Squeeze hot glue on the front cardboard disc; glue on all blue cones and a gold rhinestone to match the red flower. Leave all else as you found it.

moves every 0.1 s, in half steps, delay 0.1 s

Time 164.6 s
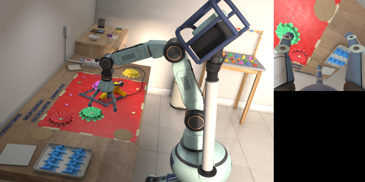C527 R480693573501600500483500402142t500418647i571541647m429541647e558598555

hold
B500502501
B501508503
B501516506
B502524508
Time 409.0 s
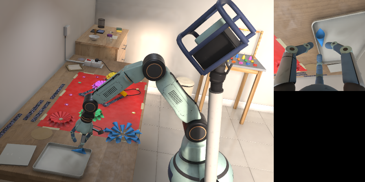C527 R453731527481598503436490423038t500473647i523514647m477514647e531613525

hold
R502502501
hold
hold
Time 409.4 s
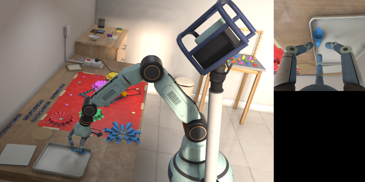C527 R453733527479598503439490421038t500473647i523514647m477514647e531613525

Rt500507500i495497500m505497500
Rt500513500i490494500m510494500
Rt500513500i490494500m510494500
Rt500503499i497498499m503498499
Rt500506498i493496497m507495497
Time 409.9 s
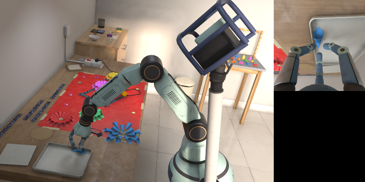C527 R453733527479598503439489421017t500485647i515509647m485509647e531613525

Rt500502499i498499499m502499499
Rt500506498i494496498m506496498
Rt500507498i492495497m507496497
Rt500507497i491495496m509495496
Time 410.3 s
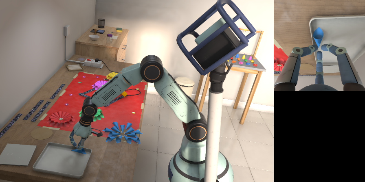C527 R453733527479598503439489421009t500488645i511506645m489506645e531613525

Rt500498502i502501502m498501502
Rt500498501i502501501m498501501
Rt500496502i504502503m496502503
hold
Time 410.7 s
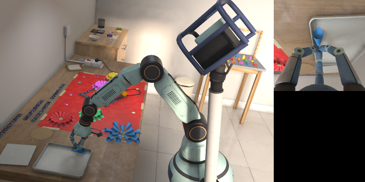C527 R453733527479598503439489421007t500489646i510505645m490506645e531613525

Rt500498501i502501502
hold
R500500500499500502500
R503504503503500514500
R506506507505498526500
R506512502501498520500
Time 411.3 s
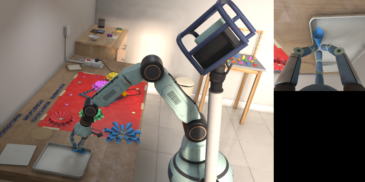C527 R453733527472596504440486421009t500487646i511506647m489506646e533611525

R502518501
R504516500
R512506498
R516498498
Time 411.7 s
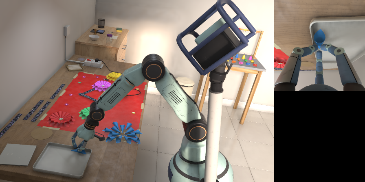C527 R454736528467594504442483421009t500487646i511506647m489506646e533611525

R516498498
R514500497
R516502498
R513500499
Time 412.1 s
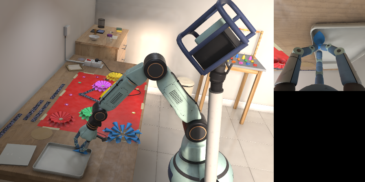C527 R457736527466594504442483421009t500487646i511506647m489506646e535610525

R509500499
hold
hold
R500500500
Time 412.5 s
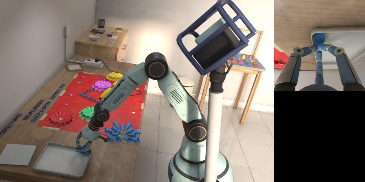C527 R459736527467594504442483421009t500487646i511506647m489506646e535609525

hold
hold
R500494500t500494500i505503500m495503500
R499488502501500498500t500486500i512507500m488507500
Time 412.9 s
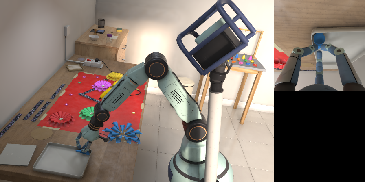C527 R459735527467594504442483421011t500486646i512507647m488507646e536609525

R494482500500504485500
R486480497497506475500t500491500
R489490496497504481500
R494502498
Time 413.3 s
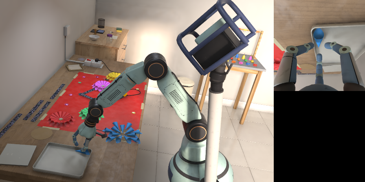C527 R457732526479598503438489422036t500474646i523513647m477513646e534610525

R500504500501500498500
R499502502
hold
R500500500
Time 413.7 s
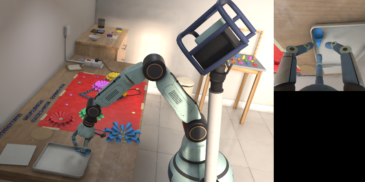C527 R457733526479598504438490422037t500473646i523513647m477513647e533611525

R501502498
R498512495500502500500
R497522492500504500500
R496520488500506500500
R499514487499508502500
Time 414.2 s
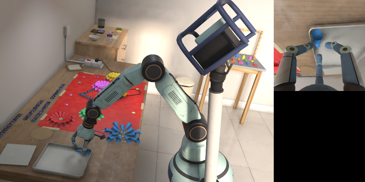C527 R457736525480598504436490424037t500474646i523513647m477513647e531613524

R501512487499510502500
R501508487500512500500
R503506488500510500500
R503506488500510500500
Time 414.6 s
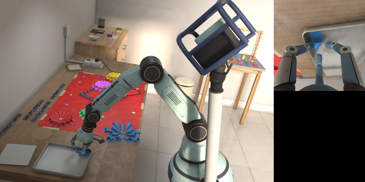C527 R457738522479598506430490429037t500473646i523513647m477513647e530614522

R504504495
R508504501
R509504504
R506502500
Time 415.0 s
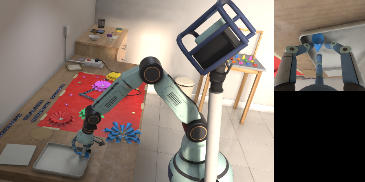C527 R458739522480598506428490431037t500473646i523513647m477513647e530614522

hold
R502500501
hold
hold
